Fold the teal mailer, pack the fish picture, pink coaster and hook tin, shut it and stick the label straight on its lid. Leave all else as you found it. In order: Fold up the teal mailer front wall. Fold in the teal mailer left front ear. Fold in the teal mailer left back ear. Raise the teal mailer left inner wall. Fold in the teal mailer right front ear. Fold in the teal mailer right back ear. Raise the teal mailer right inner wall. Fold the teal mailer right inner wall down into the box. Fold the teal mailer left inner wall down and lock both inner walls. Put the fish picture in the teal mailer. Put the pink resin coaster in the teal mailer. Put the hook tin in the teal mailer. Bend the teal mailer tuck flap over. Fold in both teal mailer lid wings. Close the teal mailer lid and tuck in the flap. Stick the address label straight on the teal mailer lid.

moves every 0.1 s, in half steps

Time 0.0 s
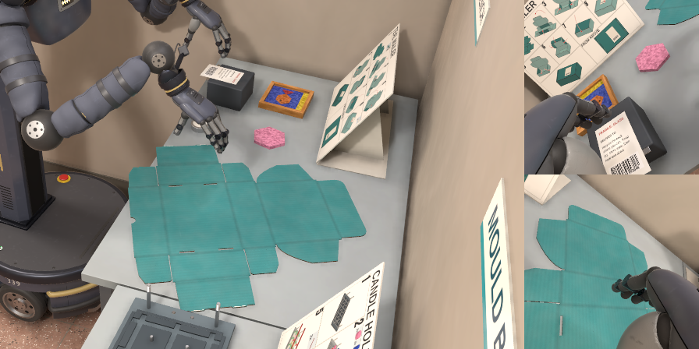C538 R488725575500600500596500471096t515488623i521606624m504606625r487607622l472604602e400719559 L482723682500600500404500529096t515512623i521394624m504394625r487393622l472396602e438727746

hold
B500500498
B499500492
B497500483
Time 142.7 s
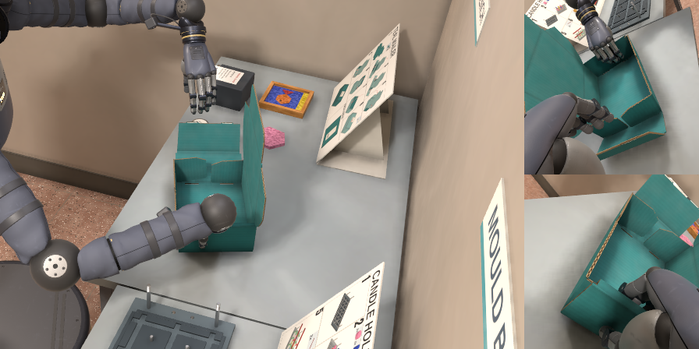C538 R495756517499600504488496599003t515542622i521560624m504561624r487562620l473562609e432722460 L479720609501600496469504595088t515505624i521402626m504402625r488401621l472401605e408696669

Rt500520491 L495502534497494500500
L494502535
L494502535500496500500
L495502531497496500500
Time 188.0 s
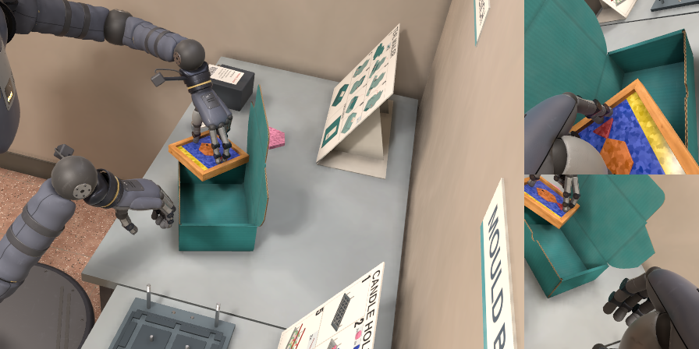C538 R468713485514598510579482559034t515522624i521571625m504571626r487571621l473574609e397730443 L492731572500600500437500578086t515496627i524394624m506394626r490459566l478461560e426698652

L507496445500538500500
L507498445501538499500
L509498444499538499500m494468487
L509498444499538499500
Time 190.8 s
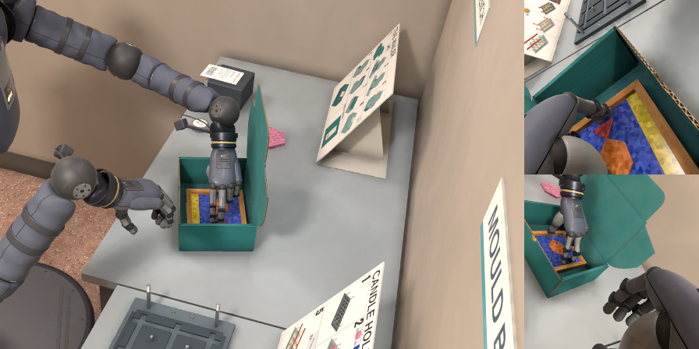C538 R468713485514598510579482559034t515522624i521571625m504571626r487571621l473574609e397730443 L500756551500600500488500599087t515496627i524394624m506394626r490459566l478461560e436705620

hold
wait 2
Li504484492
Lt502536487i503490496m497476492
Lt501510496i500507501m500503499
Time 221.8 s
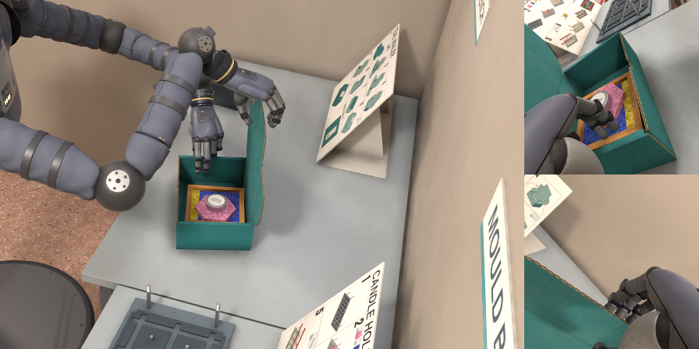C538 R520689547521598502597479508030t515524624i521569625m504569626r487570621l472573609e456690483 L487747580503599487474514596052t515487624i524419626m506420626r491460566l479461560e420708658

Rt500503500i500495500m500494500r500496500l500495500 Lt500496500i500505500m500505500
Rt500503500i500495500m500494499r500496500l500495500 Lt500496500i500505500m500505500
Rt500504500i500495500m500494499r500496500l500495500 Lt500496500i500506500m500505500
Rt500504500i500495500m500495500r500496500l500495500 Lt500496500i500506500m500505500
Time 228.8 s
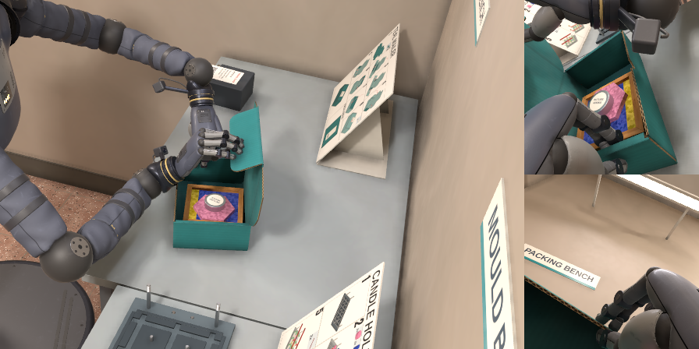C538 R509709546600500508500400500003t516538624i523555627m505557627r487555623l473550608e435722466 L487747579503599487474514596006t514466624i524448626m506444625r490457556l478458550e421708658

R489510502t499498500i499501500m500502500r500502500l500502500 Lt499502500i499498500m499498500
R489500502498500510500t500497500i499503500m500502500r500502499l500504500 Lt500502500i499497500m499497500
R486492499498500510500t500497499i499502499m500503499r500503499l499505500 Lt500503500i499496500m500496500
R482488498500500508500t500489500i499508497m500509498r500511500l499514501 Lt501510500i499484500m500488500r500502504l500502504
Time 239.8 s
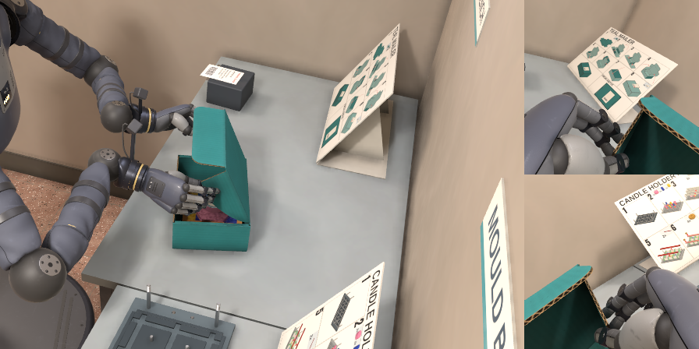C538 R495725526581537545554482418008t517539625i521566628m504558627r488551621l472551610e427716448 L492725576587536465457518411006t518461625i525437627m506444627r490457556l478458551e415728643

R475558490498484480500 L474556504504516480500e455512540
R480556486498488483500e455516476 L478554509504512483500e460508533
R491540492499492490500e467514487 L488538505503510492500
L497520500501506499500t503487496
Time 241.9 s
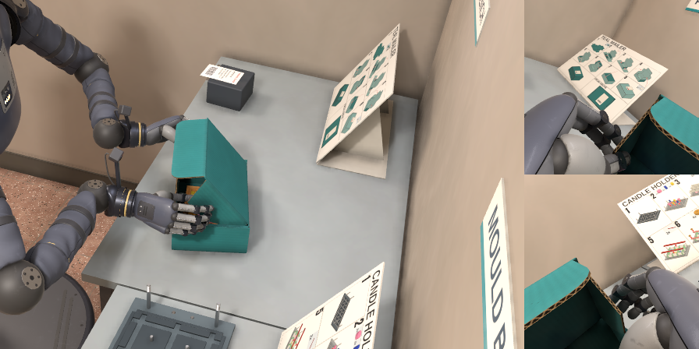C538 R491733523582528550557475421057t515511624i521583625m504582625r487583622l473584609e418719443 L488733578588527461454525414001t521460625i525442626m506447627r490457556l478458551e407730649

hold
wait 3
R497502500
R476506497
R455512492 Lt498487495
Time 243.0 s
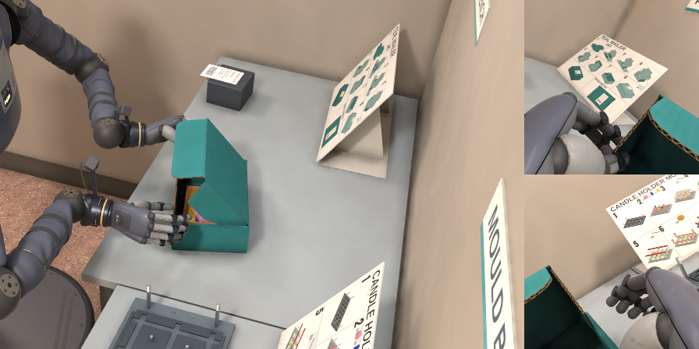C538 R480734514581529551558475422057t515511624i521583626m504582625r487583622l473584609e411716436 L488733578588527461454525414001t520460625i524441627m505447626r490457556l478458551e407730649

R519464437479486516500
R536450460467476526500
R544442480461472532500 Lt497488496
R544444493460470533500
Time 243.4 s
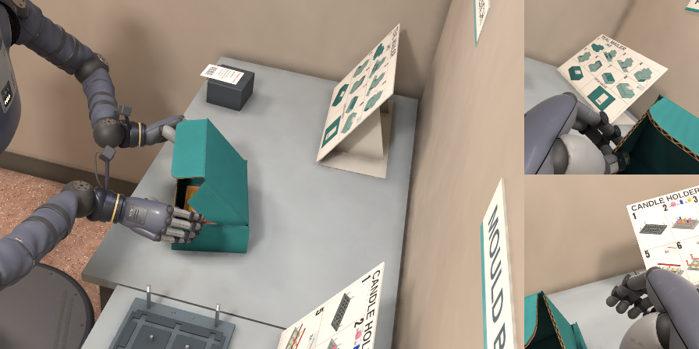C538 R487725506564555553574471440057t515511624i521583626m504582625r487583622l473584609e408696424 L488733577588527461454525414001t520460625i524441627m505447626r490457556l478458551e407730649

R546444497458470534500
R547446498458470534500
R545446500458470534500
R547448501458470534500
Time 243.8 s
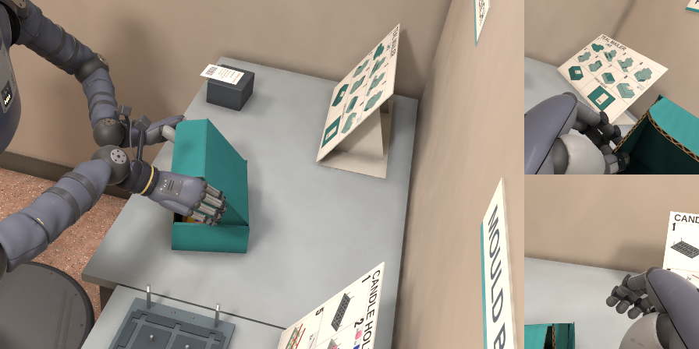C538 R496714506537583543591477466057t515511624i521582626m504582625r487583622l473584609e413684423 L488733577588527461454525414001t520460625i524442627m505447626r490457556l478458551e407730649

R544448504460470536500
R540452512461470535500
R522460540463472530500e585464556
R502470571466474528500 Lt496487496
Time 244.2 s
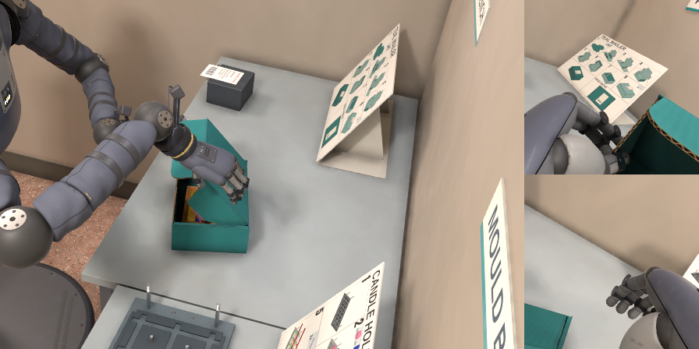C538 R501705511508597523599494490057t515511624i521582626m504582625r487583622l473584609e429677432 L488733577588527461455525414001t519460625i524441627m505447626r490457556l478458551e407730649

R482480591473480521500
R469492597481486514500
R464498598485490510500
R463498600487490512500e560480586
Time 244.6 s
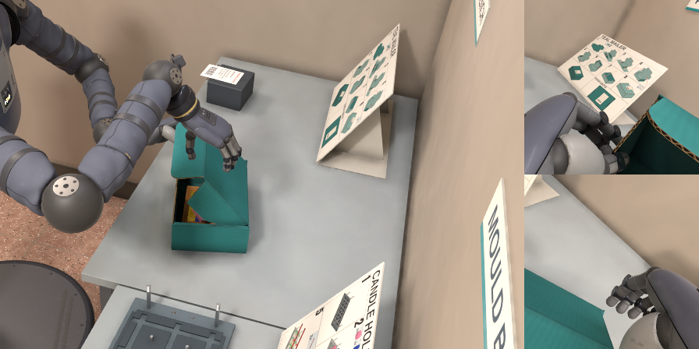C538 R494704531496600509600504501057t515511624i521582626m504582625r487583622l473584609e445673449 L488733577588527461454525414001t519460625i524441627m505447626r490457556l478458551e408730649

R464498601487490512500e554476591 Le497496503
R466502594487492509500e546478591
R475522571491494508500
R485538543494496505500
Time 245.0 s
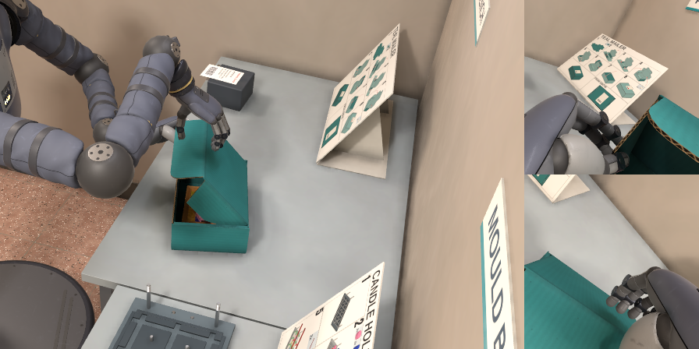C538 R488706548488599500599512505057t515511624i521582626m504582625r487583622l473584609e454669466 L488733578588527461454524415001t519461625i524441627m505447626r490457556l478458551e407731649

R495550518
R498550504
R500532500
Rt500501500 Lt497488496i499506498m501507497
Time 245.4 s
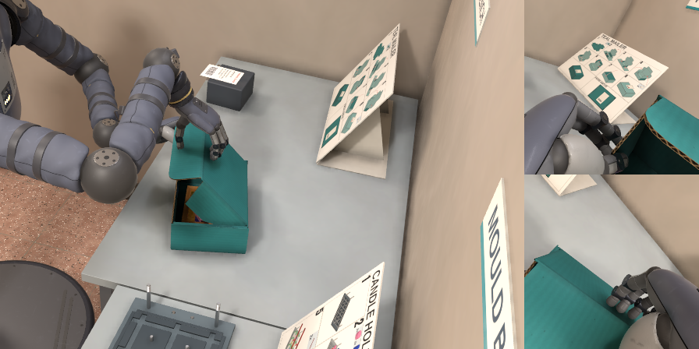C538 R488713549489599499599511506058t515510624i521583625m504583625r487583622l473584609e455674469 L488734577588528461454525415001t518461625i524442627m505447626r490457556l478458551e407731649

Lt497490496i499505498m501506497
hold
Rt500501501m500498500 Lt498491497i500504499m499505498
Ri501499500 Lt499497499i500501500m500501499
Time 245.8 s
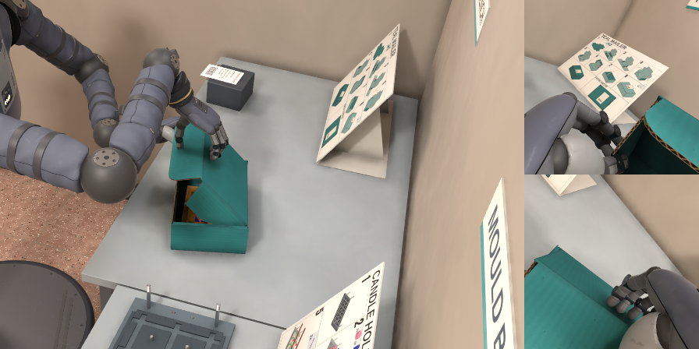C538 R487713549489599499599511506058t515510624i521583625m504583625r487583622l473584609e455674468 L488733578588528461454525415002t517462625i524442626m506447626r490457556l478458551e407731649

Rt500502501 Lt501500500i500499500m500499500
Lt500502500i500497500m500497500
Rt500503500i500498500m500499500r500495500l500495500 Lt500503500i500496500m500496500
Rt501507499i500496500m500498500 Lt500504500i500495500m500495500
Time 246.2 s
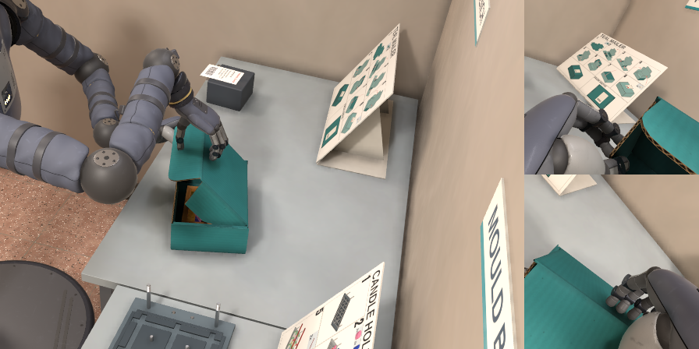C538 R487714549489599499599511506055t515512625i521582625m504583625r487580622l473581609e455674468 L488733577588528460454524415009t517465625i524438626m506444626r490457556l478458551e407730649

Lt499510499i499491499m500488499r500502503l501502502
Rt500507499i500496500m500497500r500497500l500497500 Lt499508499i500495499r500501503l500501503
Ri500495500m500496500r500496500l500497500 Lt499505500m500494500r500502506l500501504
Rt500505500i500495500l500497500 Lt499501500i500501500r500501505l500501503
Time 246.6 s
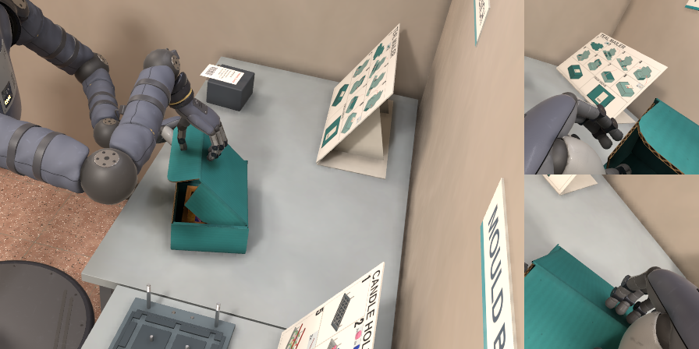C538 R487714549488599499599512506046t515518624i521579626m504580625r487575622l473577609e455674468 L488733577587528460454524415025t516473625i524432625m506433625r490459561l478459555e407730649

Rt500503500m500496500r500497500l500497500 Lr500500504l501502504
Rt500501500r500497500 Lr500500502
Rt500499500m500498500 Lr500500502l501501503
Ri500498500 Lr500500502
Rt500498500 L494500500r500500502
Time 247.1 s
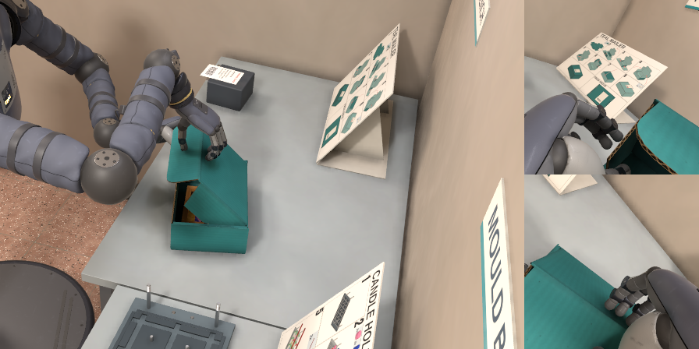C538 R487714549488599499599512506044t515519624i521577626m504578626r487573622l473575609e455674468 L488733577587528460454524415024t516473624i524433625m506433626r490459565l479462559e407730649

Ri500499500 L473506500l500499501
L452512503
Rt500499500 L444512518e469502525
L451504535500502500500e468488542
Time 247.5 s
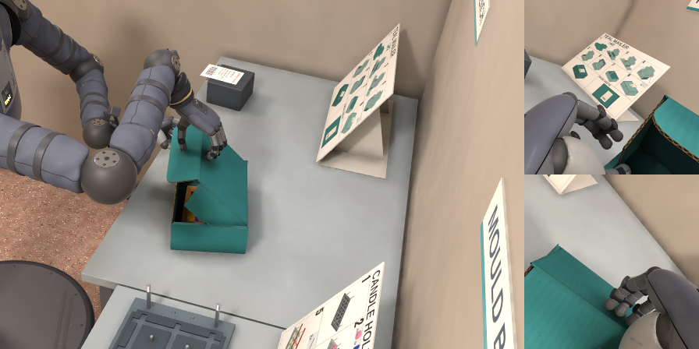C538 R487714549488599499599512506046t515517624i521578626m504578626r487572622l473575609e455674468 L480735579587528460454524415024t516473624i524433625m506433626r490459566l479461560e403732652

Rt500499500 L471494561504506502500e466464567
Rt500494501i500505500m500504500r500512500l500509500 L491484577510512505500e465438587
Rt500494500i500506499m500505499r501513500 L515482565521526511500
Rt500496500i500506500m500504500r500508500l500507500 L530484540533538516500
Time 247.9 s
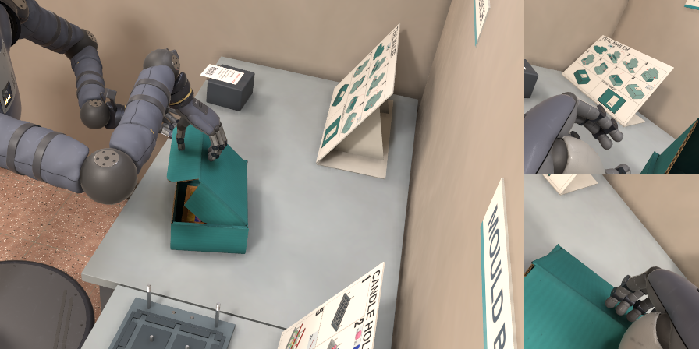C538 R487714549488599499599512506054t515513625i521581625m504581625r487582622l473582609e455674468 L477733592582535454444529422024t516473624i524433625m506433626r490459566l479461560e396720668

Ri500503500m500501500 L538486522539546519500
Ri499500500 L540486515540548521500
Ri500498500 L542486514538548522500e510406539
L540488512538546522500e520408528
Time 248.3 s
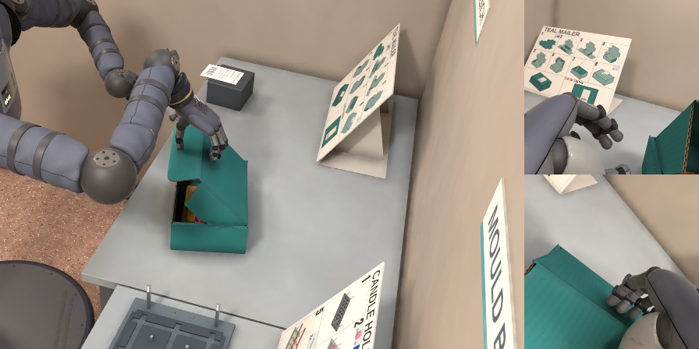C538 R487714549488599499599512506057t515511624i521583625m504583625r487583622l473585609e455674468 L485732595557560444418536456024t516473624i524433625m506433626r490459566l479461560e396700680

R500502500 L542488511540546521500e529410517
L541488509539548519500e539406505
L539486508536546519500
L535488506533542519500
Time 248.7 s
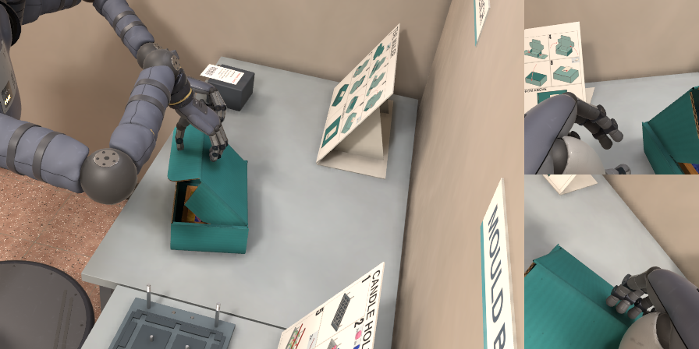C538 R487714549488599499599512506057t515511624i521583625m504583625r487583622l473585609e455674468 L492730598528581449405530496024t516473624i524433625m506433626r490459566l479461560e404681681

Ri500499500 L530488503526532514500
L521490503518522508500
Rm500499500 L513496499514516506500
L513498499512514505500
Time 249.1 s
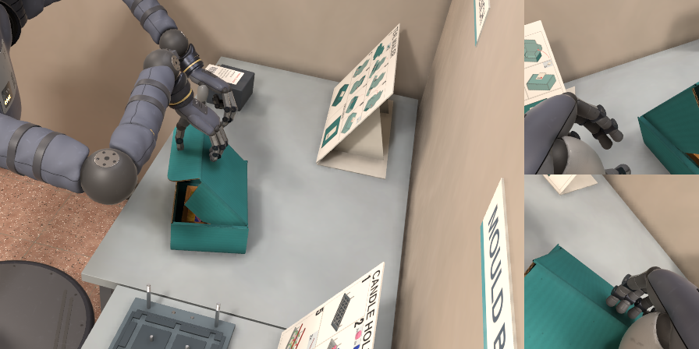C538 R487714549488599499599512506056t515511624i521583625m504583625r487583622l473585609e455674468 L496729599513590458404522518024t516473624i524433625m506433626r490459566l479461560e413663676

L511498498511514506500
L513498499511514506500
L513496499511514506500e531436454
L526498493514514504500e529480466
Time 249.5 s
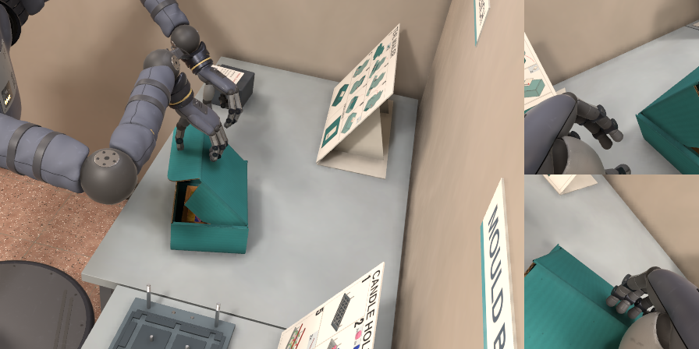C538 R487714549488599499599512506056t515511624i521582625m504583625r487583622l473585609e455674468 L499729599505593465406516529024t516473624i524433625m506433626r490459566l479461560e419649667

L544502477513520502500e537538478
L556506464513526502500
L564508451511526501500
L573510438507524496500
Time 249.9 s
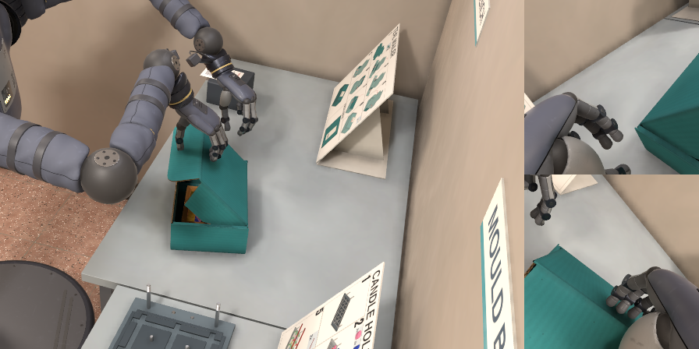C538 R487714549488599499599512506056t515511624i521582625m504582625r487583622l473585609e455674468 L510730592498596473411511545024t516473624i524433625m506433626r490459566l479461560e429659661

R499500499 L578514428503522495500
Ri499499500 L577518427502522493500
L562522429500518494500
Rm500499500 L541526432500510494500e536534423
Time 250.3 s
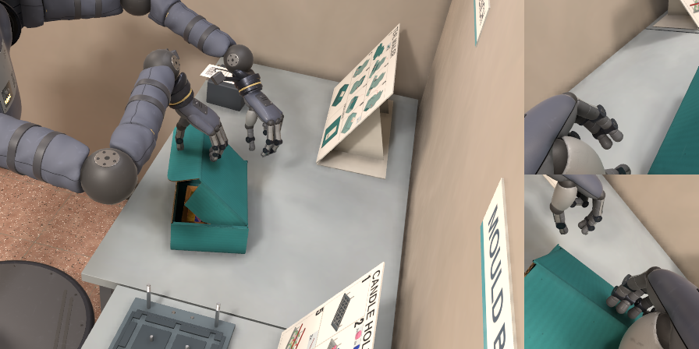C538 R487714549488599499599512506056t515511624i520582625m504582625r487583622l473585609e455674468 L525733577497597475420513559024t516473624i524433625m506433626r490459566l479461560e441673643

Ri500499500 L521530433502504496500
Rt500501500 L508532437
L502534439
L502534442
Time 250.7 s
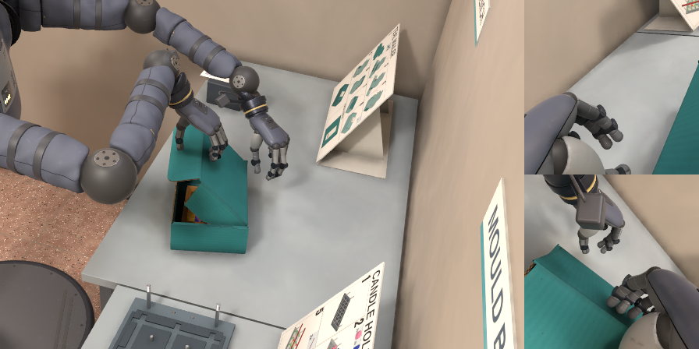C538 R487714549488599499599512506056t515511624i521582625m504582625r487583622l473585609e455674468 L528740563498597475422514560024t516473624i524433625m506433626r490459566l479461560e445678631

Ri501499500 L500528455
L499514477
L499502496
hold
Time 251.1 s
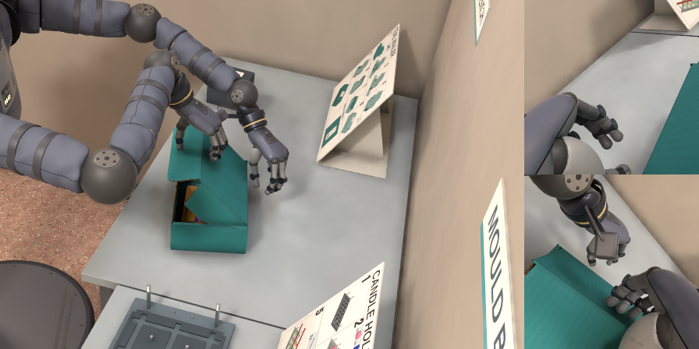C538 R487714549488599499599512506056t515511624i521582625m504582625r487583622l473585609e455674468 L528744557498597476421514560024t516473624i524433625m506433626r490459566l479461560e446680626

hold
hold
R493500495500502500500 L494500500
R486500491500504497500 L486502499500502500500
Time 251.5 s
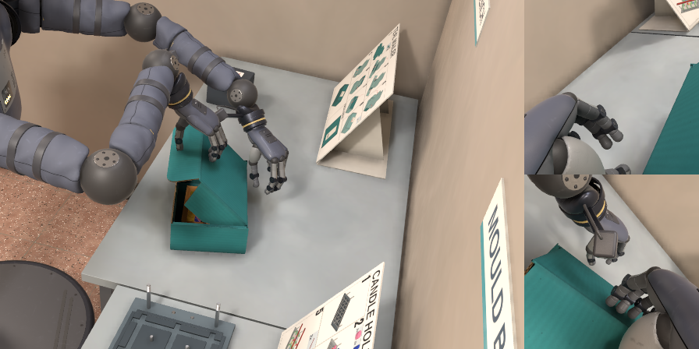C538 R487714549488599499599512505056t515511624i522582625m504583625r487583622l473585609e455674468 L527744557498597475421514560024t516473624i524433625m506433626r490459566l479461560e446680627

R485506492501504486500i499499500 L483502499
R489510497502502472500m500498500 L483502499
R494514500502500463500m500499500
R497518500501500462500t500499500
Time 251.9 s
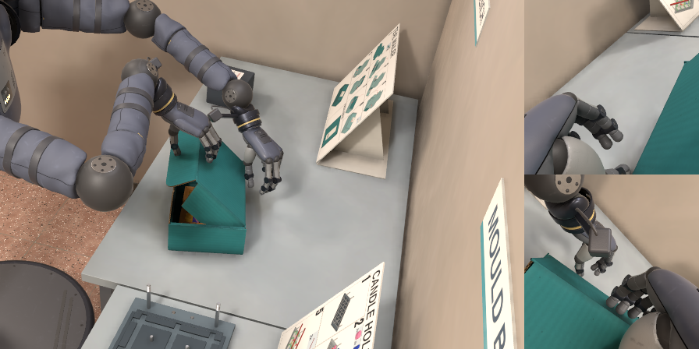C538 R485716548509600501599491504054t515512624i521582625m504581625r487583622l473585609e454675466 L525744557498597476422514561024t516473624i524433625m506433626r490459566l479461560e446679629

R497522500501500462500m500501500
R500526500501500462500i500501500
R508532500502500469500e498520504
R517538501500500476500
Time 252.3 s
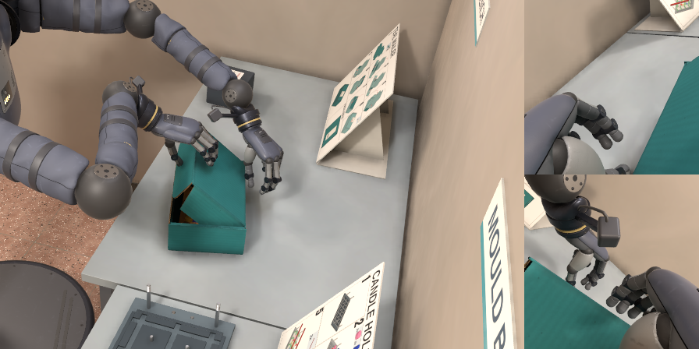C538 R487721548533594502594467503056t515511624i521582625m504582625r487583622l473585609e453680465 L525744557498597475422514561024t516473624i524433625m506433626r490459566l479461560e446679629

R521544500501500486500
R518546500499500493500
R507544499499502487500
R494540500500500479500t500502500
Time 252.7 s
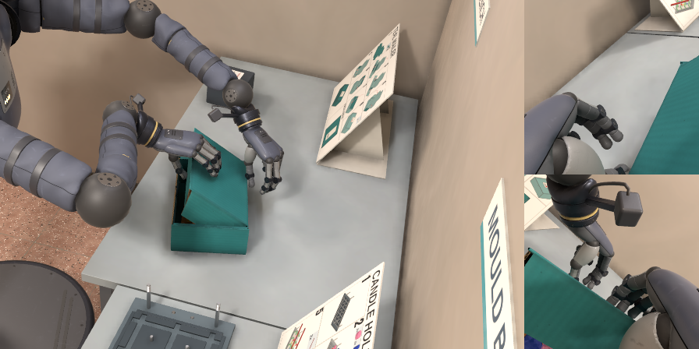C538 R489730548542591501591458503058t515509624i521583625m504583625r487583622l473585609e453685466 L525744557498597475422514561024t515472624i524433625m506433626r490459566l479461560e446679629

R484536501501500480500
R483530499t500503500e498520507
R489526499499500511500t500504500i501499500e500504500 Le501494499
R494522500498500528500e500492494
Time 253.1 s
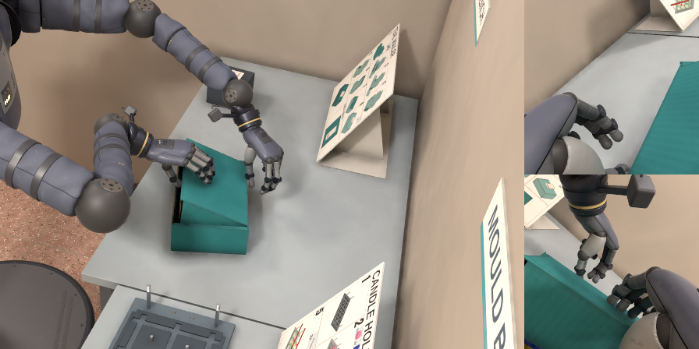C538 R486735548543590501590457503061t514508624i521584625m504584625r487583622l473585609e452689467 L525744557498597475422514561024t515472624i524433625m506433626r490459566l479461560e446679629

R486516499500500527500t501505500i501497500m500497500
R475510499499500517500t501506500i500497500
R470514500499500511500t501507500i500496500m500494500 Lt501502500
R470520500500500508500t500502500 Lt500501500
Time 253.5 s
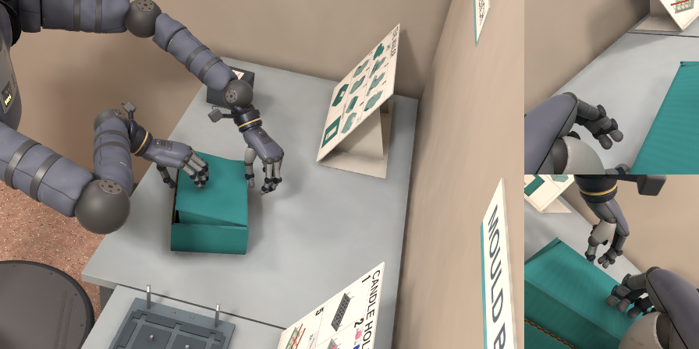C538 R481738548532595501595468503054t515514624i521582625m504585626r487583622l473585609e452689466 L525744557498597475422514561024t515472624i524433625m506433626r490459566l479461560e446678629

R479526500500500506500t500498500i500497500m500494499
R487530501m500494499
R494532500498500504500i500501500
R497528500500500506500e499508501
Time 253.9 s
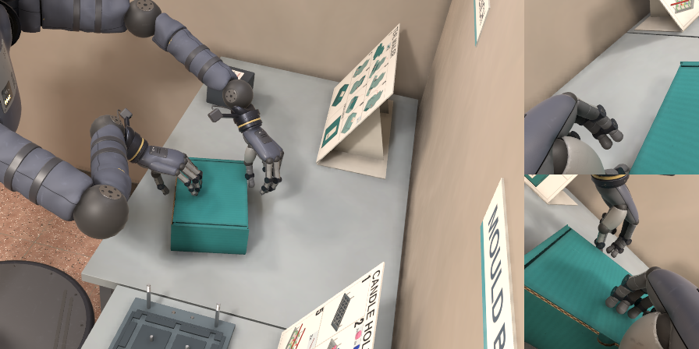C538 R479743548530595501595470504054t515512624i521581625m504582625r487583622l473585609e451693467 L525744557498597475422514561024t515472624i524433625m506433626r490459566l479461560e446678629

R499518499e500500500
hold
hold
Rm500496501 Lt501502501
Ri499500500
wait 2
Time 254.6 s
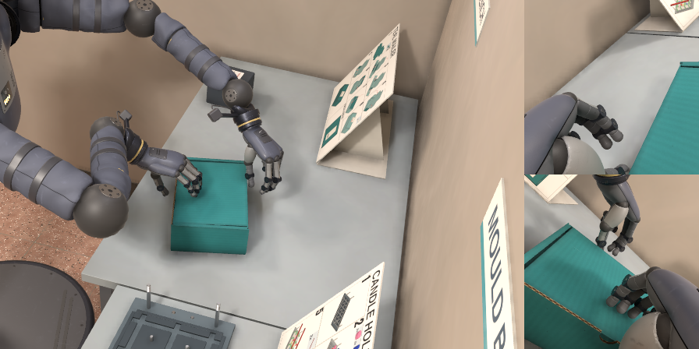C538 R479744548531595501595469503055t515512624i521582625m504582625r487583622l473585609e452693467 L525744557498597475422514561024t515473625i524433625m506433626r490459566l479461560e446678629

Le495524507
Le492542509
Rm500496501 L500502500t501501500e491546508
Le491542505
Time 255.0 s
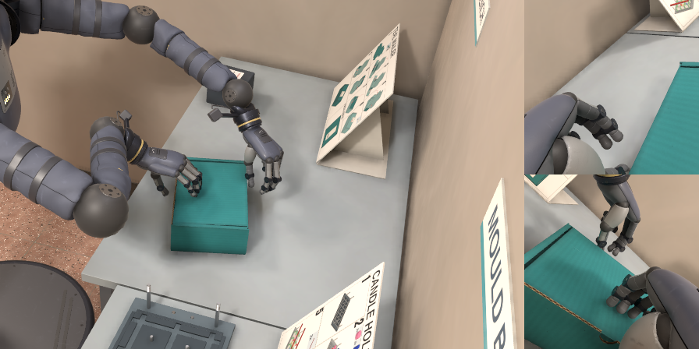C538 R479744548531595501595469503055t515512624i520582625m504582625r487583622l473585609e451692467 L525744557498597475422514561024t515472625i524433625m506433626r490459566l479461560e445685630

Le490546501
Lt501502500e490546498
Rm501496501 Le489544494
Le489544491
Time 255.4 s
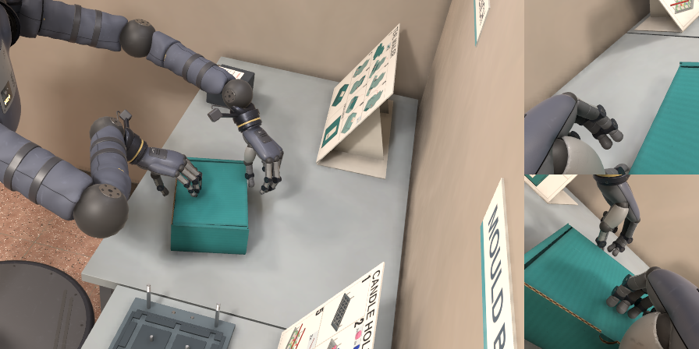C538 R479744548531595501595469503055t515512624i520582625m504582625r487583622l473585609e452693467 L524744557498597475422514561024t515472624i524433625m506433626r490459566l479461560e443694630

Rm501497501 Le488546487
Le487546482
Lt502503500e487544479
Rm500497501 Le487542474
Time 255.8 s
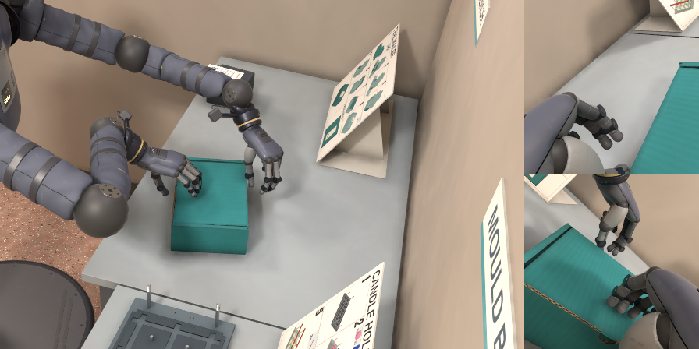C538 R479744548531595501595469503055t515512624i520582625m504582625r487583622l473585609e452693467 L525744557498597475422514561024t515472624i524433625m506433626r490459566l479461560e440704626

Le488540471
Le486538467
Le488536465
hold
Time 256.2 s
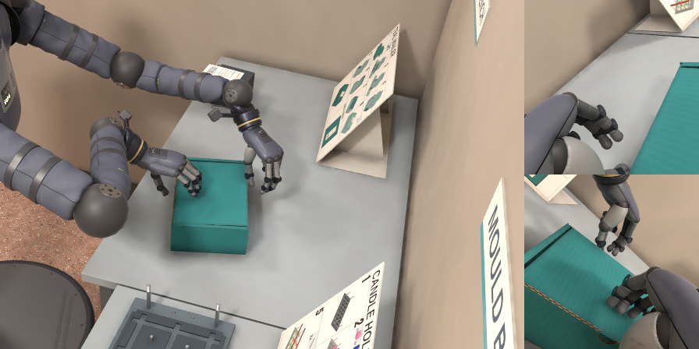C538 R479744548531595501595469503055t515512624i520582625m504582625r487583622l473585609e452693467 L525744557498597475422514561024t515472624i524433625m506433626r490459566l479461560e437712619

hold
Lt501504501
hold
hold
R493486495t500505500i501495500m500494500r500495500l500495500 L504478504499500499500t501505501i500499500m500499500
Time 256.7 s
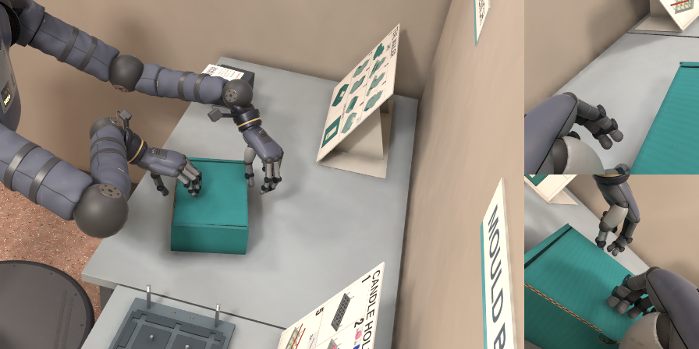C538 R478743548531595501595469503055t515512624i521582625m504582626r487583622l473584609e452693467 L525744557498597475422514561024t515473624i524433625m506433626r490459566l479461560e437712618

R487460488t500512500i501488500m500487500r500488500l500489500 L503454516497498497500
R491434465500494503500i500488500r500488500l500489500 L482438540496496490500t500502501
R496428447497484503500t500509499i500496499m500498499r500493500l500494500e475442423 L454440560497494484500t499498500
R513452446494466505500t499500500i500497500m500498500r500497500e456438403 L440446574495492483500
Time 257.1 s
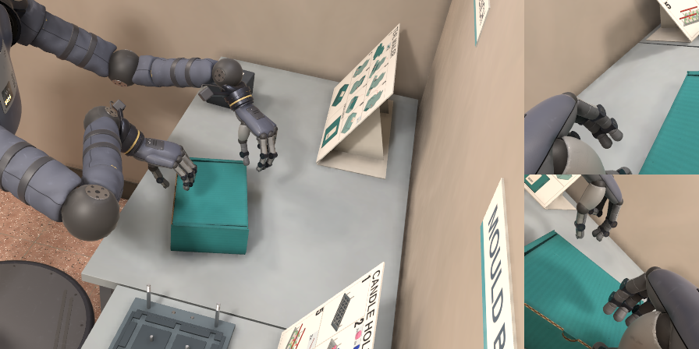C538 R477731540528596502595472512032t515524624i521571625m504571625r487571622l473573609e449685458 L519732567507596473421522558028t515475625i524432626m506433626r490459566l479461560e434715629

R531480456491450508500t500503500i500497500m500498500l500499500e444448400 L440452580494492484500
R542496463490442509500t501516496i499489498m500493499e440458414 L447470588494492484500e433534578
R545498466490440509500t500504500i500498500m500499500e449458436 L452486594494492484500
R543500467491438508500t500496501i500503501e457458452 L453498598494492484500
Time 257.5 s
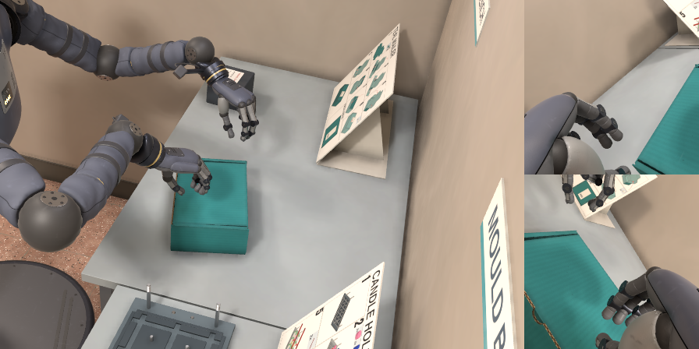C538 R485730532520598504583481552020t515531623i521565625m504567625r487570622l473572609e438675440 L509726586521593470421534551027t515474625i524432626m506433626r490459566l479461560e419722646

R542498468491440508500m500503501 L455502599495492483500
R539498471493446507500 L462504590495492486500
R536498474493452507500e499456501 L467506580497492487500
R536500474491456505500t500499500e506462510 L469506573497494487500
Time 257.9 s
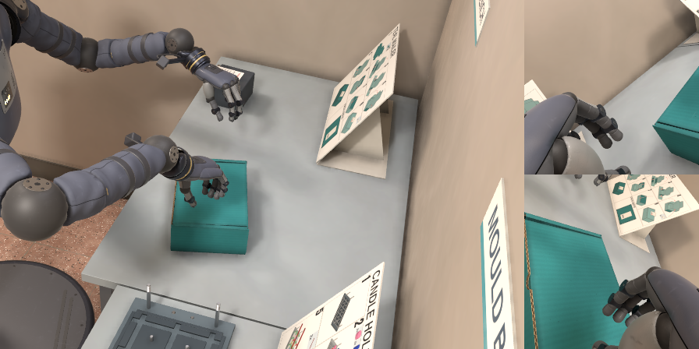C538 R493730526513599505558489580029t515525624i521569626m504569626r487570622l473572609e434666436 L501726604533589469423544545027t515474625i524432626m506433626r490459566l479461560e402725659

R534498475493456504500e509486510 L469506573497494487500
R531500478494456505500e511522509 L470504575495494488500
R534500475493452507500e519540515 L465502582495492486500
R536502471490444509500e531542529 L461508591494492484500
